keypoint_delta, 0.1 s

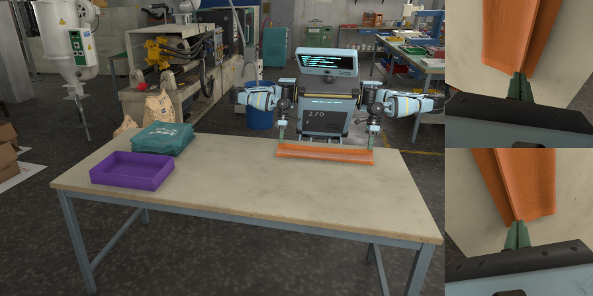R 312 740 1639, -8 95 -31, -25 -32 -91, 2. L 765 740 1523, -10 95 -30, 25 31 92, 2. Base. Camera 788, -1 43 90, 100 3 0

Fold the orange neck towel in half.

R503512507500499501502503509 L502513508502500499504503507
